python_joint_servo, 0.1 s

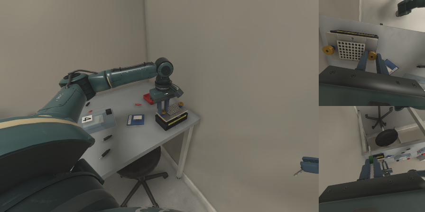R joints 112 70 -106 124 118 -49 -25, 409 -147 190, 21 67 -71, -95 32 2, 10. L joints 81 57 -75 99 86 -97 107, 473 298 96, 1 0 -100, -91 41 -1, 25. Torso joints 315. Base. Head 36 37. Camera 100 51 458, 65 47 -60, 58 -81 0
right.servo_j([1.962, 1.215, -1.843, 2.156, 2.052, -0.856, -0.437])
right.gripper.move(0.010)
left.servo_j([1.408, 0.994, -1.312, 1.725, 1.500, -1.697, 1.860])
left.gripper.move(0.025)
torso.move(0.315)
base.move(0.000, 0.000, 0.000)
head.move(0.623, 0.643)

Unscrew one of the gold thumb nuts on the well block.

right.gripper.move(0.000)
left.servo_j([1.405, 0.993, -1.308, 1.725, 1.496, -1.700, 2.184])
left.gripper.move(0.019)
